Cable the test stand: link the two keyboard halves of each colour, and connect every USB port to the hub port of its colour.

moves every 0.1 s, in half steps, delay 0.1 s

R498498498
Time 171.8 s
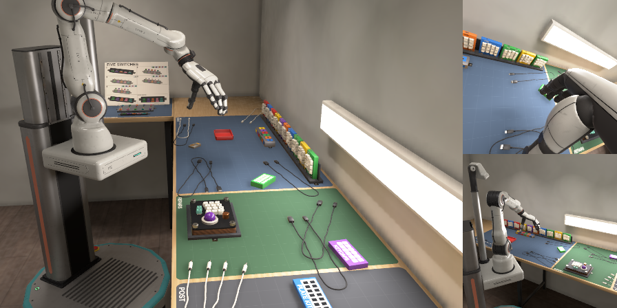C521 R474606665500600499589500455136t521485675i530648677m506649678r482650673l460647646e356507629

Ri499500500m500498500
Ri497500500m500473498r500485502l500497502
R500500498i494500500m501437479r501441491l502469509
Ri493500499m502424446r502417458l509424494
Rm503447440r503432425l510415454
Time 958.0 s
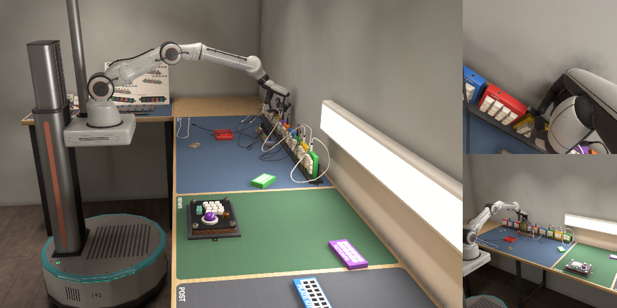C521 R560643773503600496599498511000t524553654i526581657m509563596r486558586l470557578e427560741

R498474498m500500503
R496466498500498500500r500500501
R486466498498494498500
R477468495496490498500
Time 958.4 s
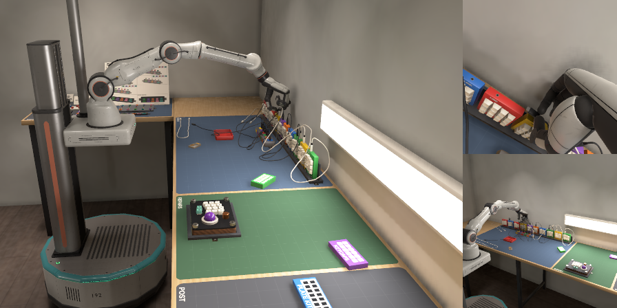C521 R560639773502600496599498511000t525553654i526580657m510562599r486558588l469556580e426558741

R473472497493482493500t501505498i501496498m499500499
R477478497491472489500i501495498m500500498r500501498l501501498
R479484496488470485500t501506497m500500496r500501497l501501497
R481486496488470483500i501494497m500500496r500501496
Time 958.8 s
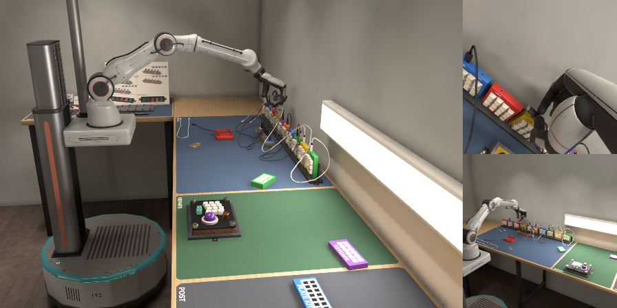C521 R556633772509599491597494525000t525554655i526580656m509562598r486558587l470557579e421548739

R480488498488472483500t501507497i501493497l500501498
R484490498486474482500t501508496
R484492500483474480500t501509496i501492496
R484494500483476480500t501510495i502491495
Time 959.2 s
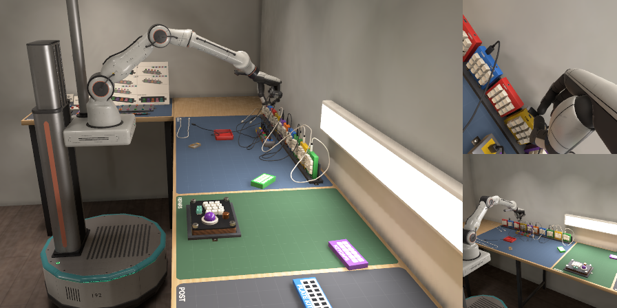C521 R553630771525596484587485547000t525554655i526580657m509562594r486559584l469558576e415539738

R484494498483478480500
R486496498481478478500t501511495i502490495m500501499r499501499
R488498499481480478500t501508496i501493496m500501497r499501497l500501498
R488498499479482478500m500501496l500501497
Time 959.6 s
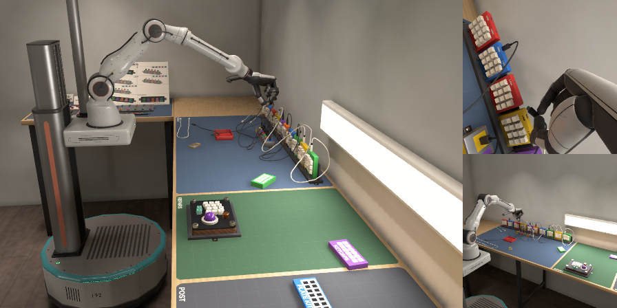C521 R551629771544587477574480564000t525554655i526580657m509563594r486559583l469558576e410533737

R488498499477484477500r500501497
R488498499477486477500
R488500499475488477500t501509496i502492496m500500499
R490502499475488479500t501508496r500501499
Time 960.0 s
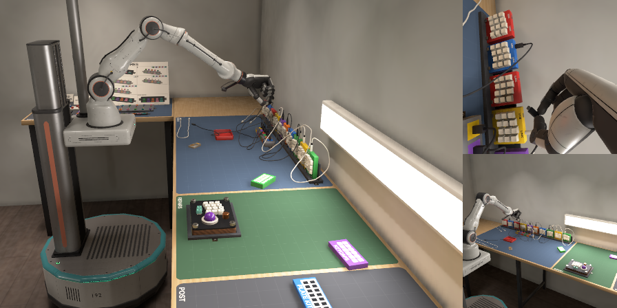C521 R550628771561573470561480576000t525554655i526580657m509564590r486560580l469559573e406531737

R492504499473490479500t501509496
R494502499473492477500t501508496l500500499
R494504501471492477500
R496504500471494479500t501509496i501492496
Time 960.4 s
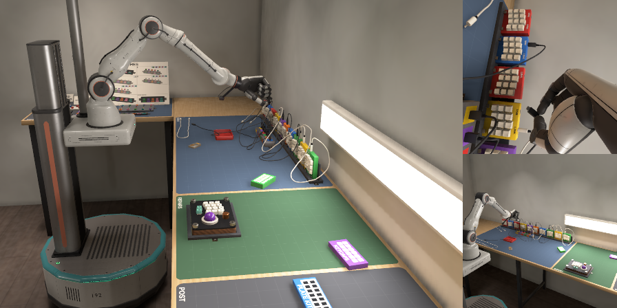C521 R549628771575555463552486584000t525554655i527580657m509564589r486561580l469559573e406531739

R498506500471496479500t501508496i501493496
R502508500471498477500
R506512501471498479500t501509496i501492496
R510514503474500483500t501511495i501490495
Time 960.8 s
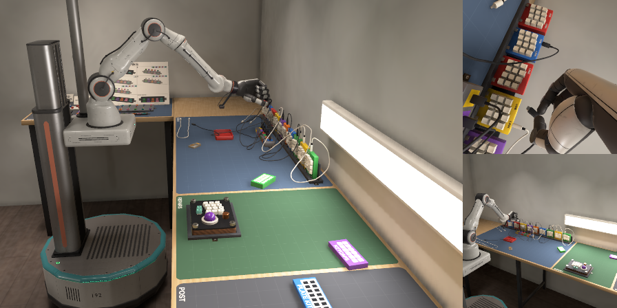C521 R550628771584533457547497588000t525554655i526580657m509564589r486561579l468559572e408534742

R516512502485500490500t501510495i501491495m500501499
R518512502495500495500t501508496i501493496
R510506499
R502502500
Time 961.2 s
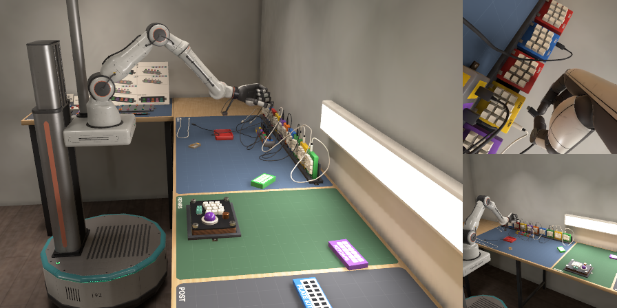C521 R553631772586520454547504588000t524554655i526580657m509564589r486561579l468559572e413540745

hold
hold
R496482498506500501500
R492468501513500505500
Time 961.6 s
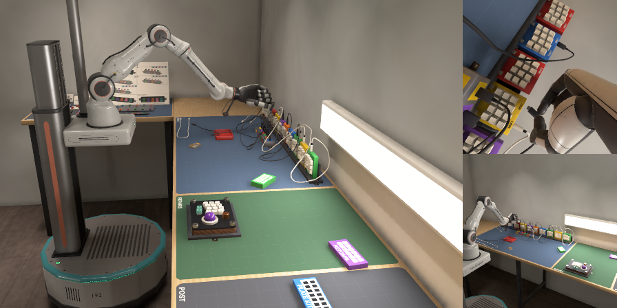C521 R554631772586520454547504588000t524554655i526580657m509565588r486561579l468559572e413540746

R492466503524498511500t501509495i501492496
R497478504530500518500t501508496
R500484504531502522500t501509495
R501488506531502522500
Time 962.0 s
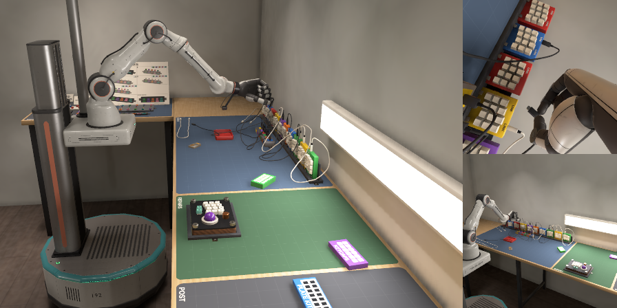C521 R553627773584534458547494588000t524554655i526580657m509565588r486561579l468559572e409535743

R499492506531502522500t502510495i502490495l501500500
R501492506531504524500t501508496i501493496
R503492506529506525500t501510495i502491495
R503496508527508525500t501508496i501493496
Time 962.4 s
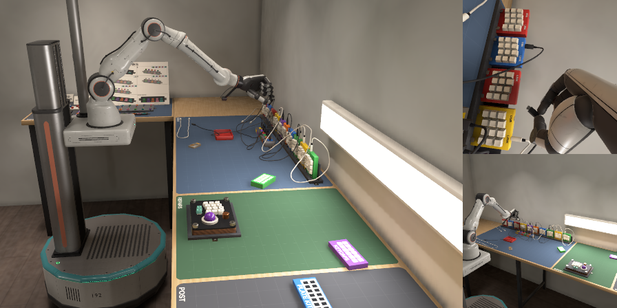C521 R553626776575557466551483584000t525554655i526580657m509565588r486561579l469559572e408533740

R503498510525510525500
R503498510525510525500t502510495i502491495
R503500510525512525500t501509496i501492496
R503500510523516525500t501510495i502490495
